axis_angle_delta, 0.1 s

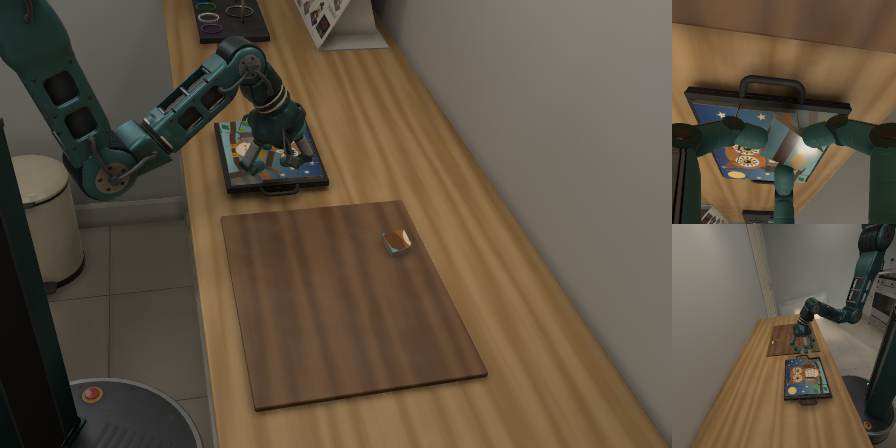R 311 323 70, -19 29 -94, -98 -12 16, 36, tips 0 -25 136, 23 14 136, -23 13 137. Base. Camera 654 -712 809, -16 76 -63, 96 25 7

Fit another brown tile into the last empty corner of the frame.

position: -2.9 -0.1 -1.2; rotation: -0.35 -0.42 0.84 23.2; gripper: 2.1; thumb: 0.0 0.5 -0.2; index: -1.3 -0.5 -0.8; middle: 1.4 -0.6 -0.9
